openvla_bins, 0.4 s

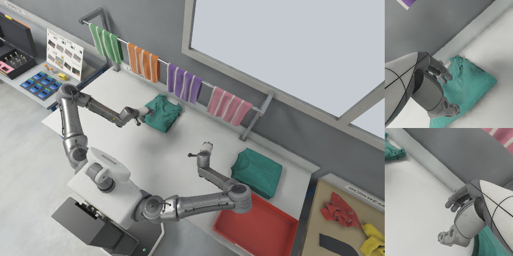R 81 163 1438, -4 39 92, 37 -85 37, 55, tips 13 15 134, 25 87 135, 7 87 135, -11 87 132. L -326 -70 1533, 1 41 91, -66 69 -30, 55, tips 13 -15 134, 25 -86 135, 7 -87 135, -11 -87 131. Base. Camera 1461, 11 -53 -84

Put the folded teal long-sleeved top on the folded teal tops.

96 109 140 126 131 135 140 128 127 128 128 128 128 128 129 128 128 128 128 117 120 136 127 127 133 139 128 128 128 128 128 128 128 127 128 128 128 128 128 128 128
